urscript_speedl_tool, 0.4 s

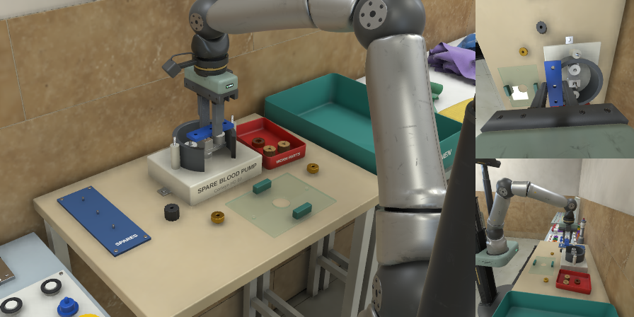R -47 557 1049, 0 100 -1, -67 0 75, 29. Camera 710, 1 52 86, 100 -1 0

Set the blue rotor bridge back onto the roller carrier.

speedl(in_tool([-0.056, 0.111, 0.026, 0.00, 0.00, 0.00]), a=5)
rq_move(255)
